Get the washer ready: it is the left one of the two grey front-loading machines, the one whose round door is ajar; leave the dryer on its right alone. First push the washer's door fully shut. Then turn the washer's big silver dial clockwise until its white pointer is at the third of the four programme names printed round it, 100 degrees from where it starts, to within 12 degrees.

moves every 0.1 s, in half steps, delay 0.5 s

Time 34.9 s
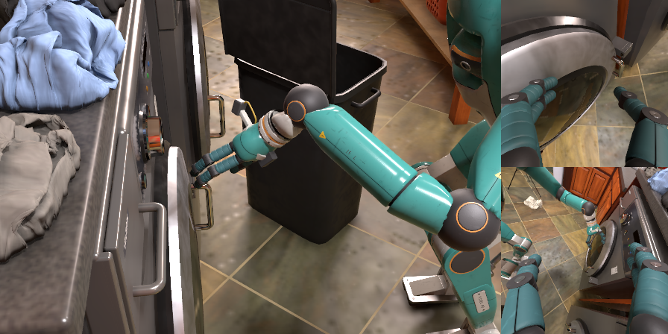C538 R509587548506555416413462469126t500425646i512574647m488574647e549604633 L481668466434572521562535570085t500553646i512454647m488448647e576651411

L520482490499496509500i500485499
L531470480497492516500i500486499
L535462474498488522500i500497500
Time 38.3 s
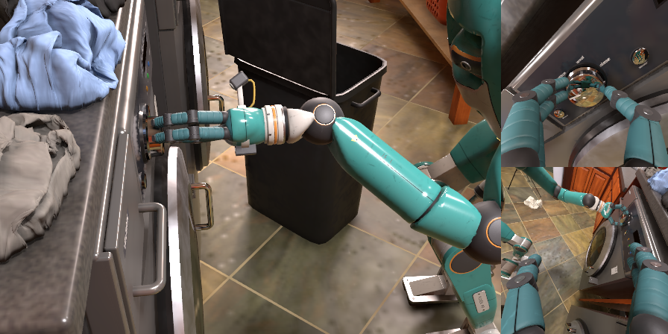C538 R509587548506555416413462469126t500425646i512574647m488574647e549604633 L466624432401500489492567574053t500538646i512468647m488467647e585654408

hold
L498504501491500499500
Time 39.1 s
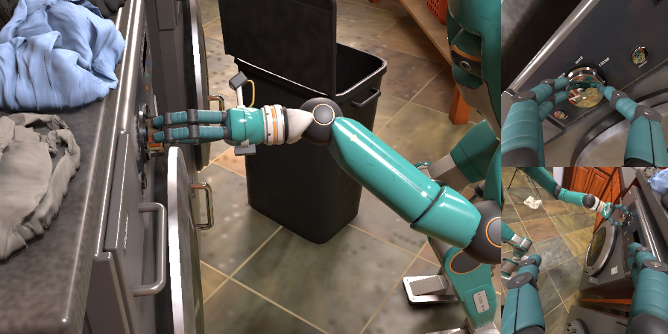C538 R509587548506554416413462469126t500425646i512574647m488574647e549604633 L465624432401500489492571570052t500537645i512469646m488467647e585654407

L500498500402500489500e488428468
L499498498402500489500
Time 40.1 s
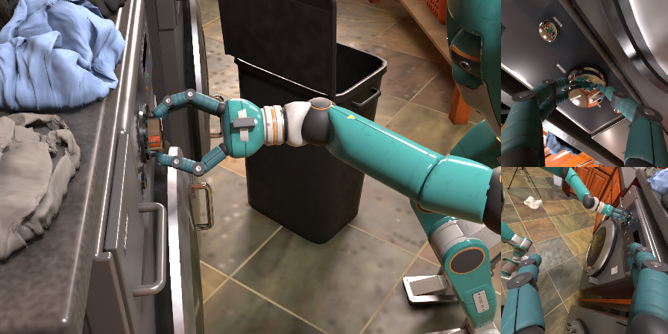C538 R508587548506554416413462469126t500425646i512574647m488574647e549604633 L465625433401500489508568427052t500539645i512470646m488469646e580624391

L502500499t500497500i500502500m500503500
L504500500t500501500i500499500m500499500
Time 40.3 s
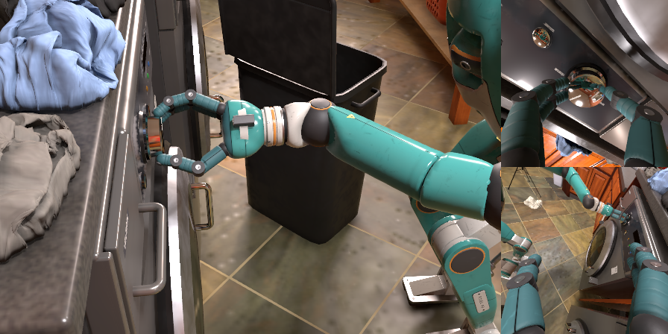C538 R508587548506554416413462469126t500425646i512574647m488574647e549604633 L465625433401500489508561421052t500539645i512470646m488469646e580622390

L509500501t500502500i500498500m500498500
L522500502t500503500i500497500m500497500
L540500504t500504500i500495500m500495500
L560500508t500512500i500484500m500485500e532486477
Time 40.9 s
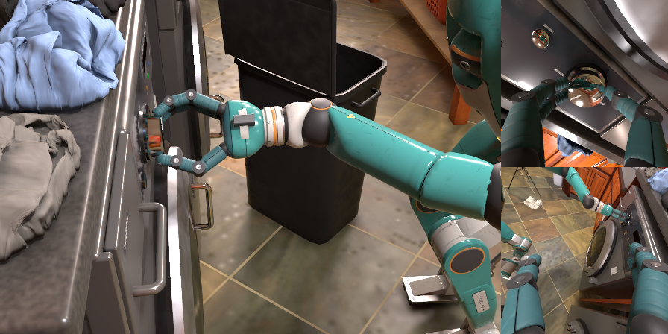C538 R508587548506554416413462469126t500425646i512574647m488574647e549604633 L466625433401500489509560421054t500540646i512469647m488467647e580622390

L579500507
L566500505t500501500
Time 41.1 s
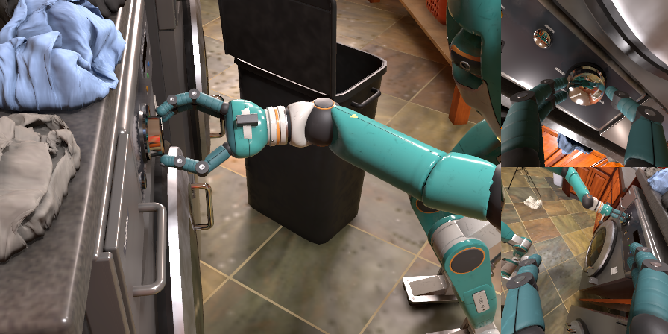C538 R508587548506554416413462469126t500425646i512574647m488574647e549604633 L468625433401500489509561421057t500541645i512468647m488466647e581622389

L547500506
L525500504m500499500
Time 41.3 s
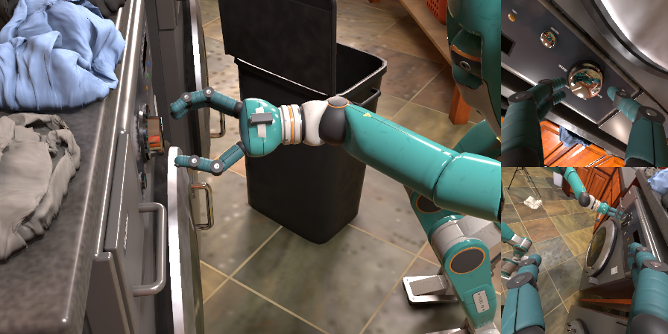C538 R508587548506554416413462469126t500425646i512574647m488574647e549604633 L474625434401500489509561421066t500545646i512463647m488461647e585620387

L509500501
hold
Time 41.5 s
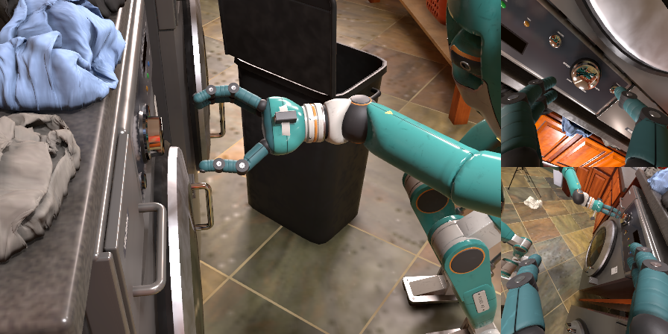C538 R508587548506554416413462469126t500425646i512574647m488574647e549604633 L483625435401500489509561421091t500556646i512448647m488448647e589618384

hold
hold
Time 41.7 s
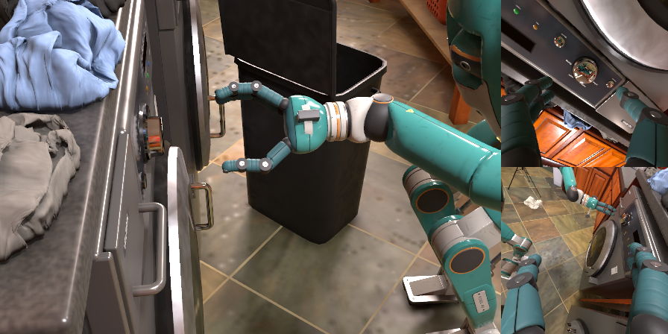C538 R508587548506554416413462469126t500425646i512574647m488574647e549604633 L491625436401500489509561421094t500557646i512445647m488445647e593616382

hold
hold
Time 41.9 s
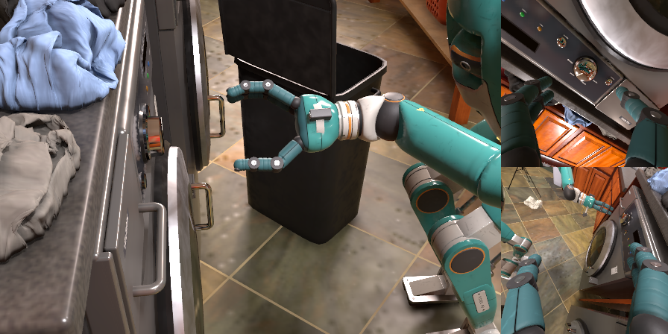C538 R508587548506554416413462469126t500425646i512574647m488574647e549604633 L494625436401500489509561421095t500557646i512445647m488445647e595616382

hold
hold
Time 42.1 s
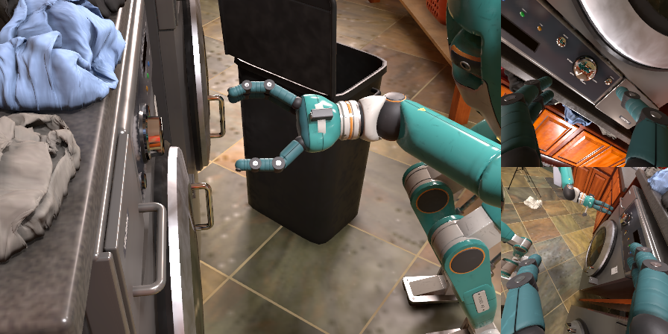C538 R508587548506554416413462469126t500425646i512574647m488574647e549604633 L494625436401500489509561421095t500557646i512445647m488445647e595616382

hold
hold
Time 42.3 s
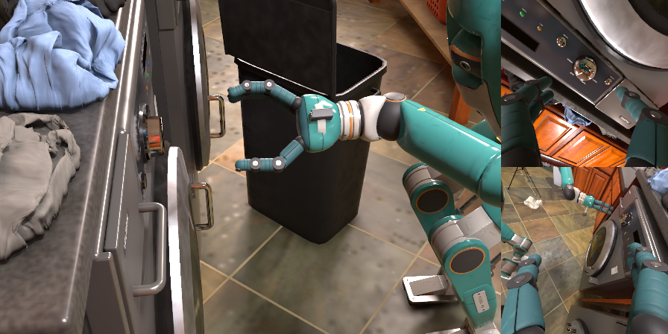C538 R508587548506554416413462469126t500425646i512574647m488574647e549604633 L494625436401500489509561421095t500557646i512445647m488445647e595616382

hold
hold
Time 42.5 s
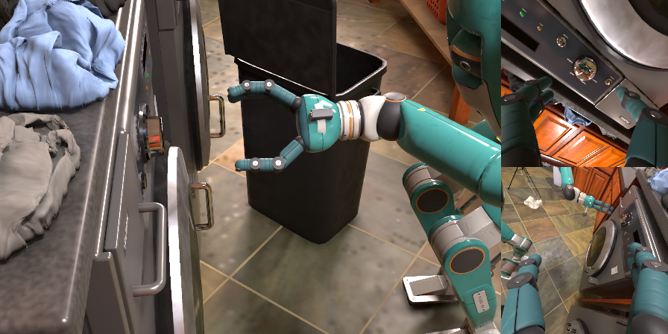C538 R508587548506554416413462469126t500425646i512574647m488574647e549604633 L494625436401500489509561421095t500557646i512445647m488445647e595616382

hold
hold
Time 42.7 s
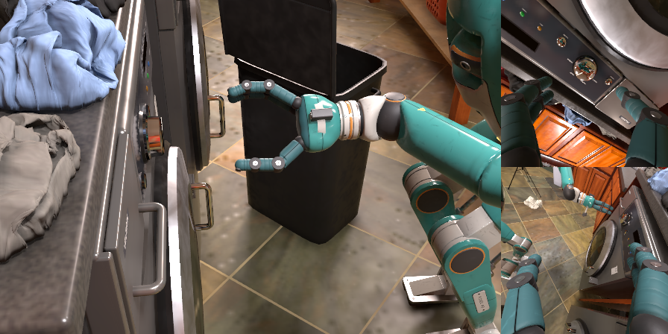C538 R508587548506554416413462469126t500425646i512574647m488574647e549604633 L494625436401500489509561421095t500557646i512445647m488445647e595616382

done
